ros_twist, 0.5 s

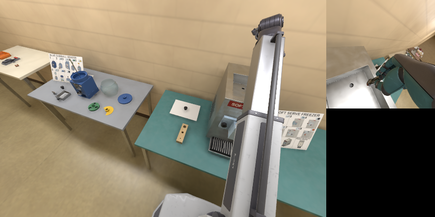R 841 -83 587, 0 0 -100, 50 -86 0, 8, tips 15 35 122, 23 60 122, 6 58 123, -8 29 64, -17 31 56. Base. Head 21 48. Camera 31 202 961, 62 24 -75, 36 -93 0

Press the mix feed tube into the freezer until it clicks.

twist: {linear: {x: -0.002, y: -0.005, z: 0.001}, angular: {x: 0.00, y: 0.00, z: 0.00}}
gripper: {position: 0.000}
thumb: {thumb_x: 0.000, thumb_y: 0.000, thumb_z: 0.000}
index: {index_x: 0.000, index_y: 0.000, index_z: 0.000}
middle: {middle_x: 0.000, middle_y: 0.000, middle_z: 0.000}
ring: {ring_x: 0.000, ring_y: 0.000, ring_z: 0.000}
little: {little_x: 0.000, little_y: 0.000, little_z: 0.000}
cmd_vel: {linear: {x: 0.055, y: 0.055}, angular: {z: 0.002}}
head: {pan: 0.00, tilt: 0.00}
